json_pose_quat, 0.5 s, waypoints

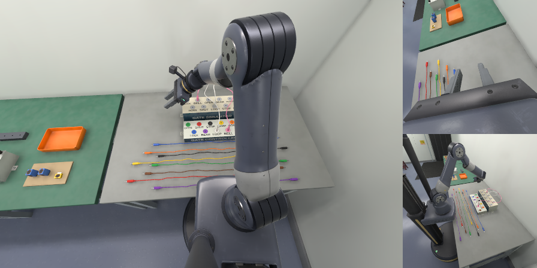R 477 324 206, -6 74 -66, 100 9 1, 40. Base. Camera 8 156 740, 49 1 -87, 3 -100 0
{"arm": {"position": [0.477, 0.324, 0.206], "rotation": [0.300, -0.612, -0.676, -0.279], "gripper": 0.040}, "base": [0.000, 0.000, 0.000]}

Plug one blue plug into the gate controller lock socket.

{"arm": {"position": [0.476, 0.325, 0.206], "rotation": [0.300, -0.613, -0.676, -0.279]}, "base": [-0.104, 0.043, 0.000]}
